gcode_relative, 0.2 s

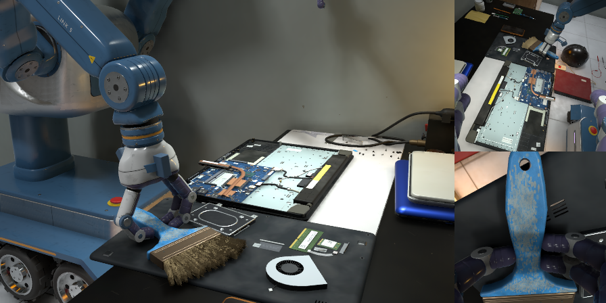R 573 -419 11, 12 3 -99, 36 93 7, 21, tips 0 -21 129, 12 17 130, -12 16 130. L 614 52 365, 9 -82 -57, -98 -18 11, 126, tips 0 75 145, 12 -74 147, -12 -74 147. Camera 936 -958 349, -40 86 -31, 91 42 -1

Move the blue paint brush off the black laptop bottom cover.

T1 G91 G1 X0.4 Y-11.4 Z11.4 A0.0 B0.0 C0.0 S6.2
T1 M100 (index) 0.0 -0.9 -0.9
T1 M100 (middle) 0.0 -1.0 0.0
